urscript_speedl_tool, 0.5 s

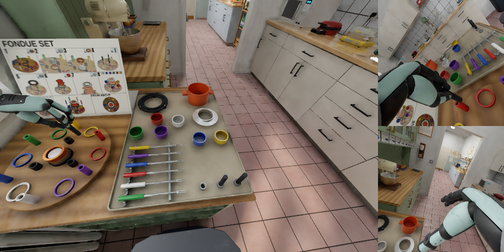R 190 -72 222, -45 84 31, 23 -22 95, 81, tips 13 -10 103, 18 89 104, 3 90 105. L -341 273 233, 22 97 11, -90 24 -37, 3, tips 13 -31 104, 20 -45 105, 5 -48 105. Base. Head -6 36. Camera 425, 2 76 65, 100 -3 0

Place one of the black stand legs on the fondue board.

speedl(in_tool([0.001, 0.000, 0.000, 0.00, 0.00, 0.00]), a=5) # right
rq_move(0) # right
set_thumb([0.000, 0.000, 0.000]) # right
set_index([0.000, 0.000, 0.000]) # right
set_middle([0.000, 0.000, 0.000]) # right
speedl(in_tool([-0.108, 0.135, 0.017, 0.00, -0.15, -0.59]), a=5) # left
rq_move(255) # left
set_thumb([0.000, 0.000, 0.000]) # left
set_index([0.000, 0.000, 0.000]) # left
set_middle([0.000, 0.000, 0.000]) # left
set_base([0.000, 0.000, 0.000])
set_head([0.00, 0.00])
